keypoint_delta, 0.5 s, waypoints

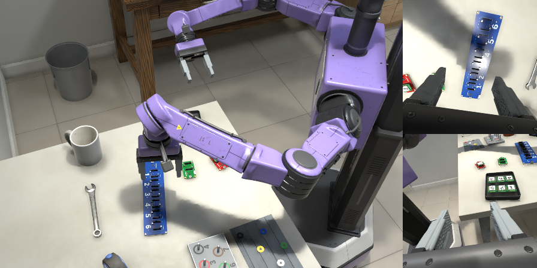R 9 960 1123, 33 40 -85, -93 0 -36, 68. L -91 918 694, -1 100 0, -99 -1 -11, 80. Camera 1033, 1 74 67, 100 -1 0

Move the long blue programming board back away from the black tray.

R500500500500500500500500500 L503494500500500499500499499
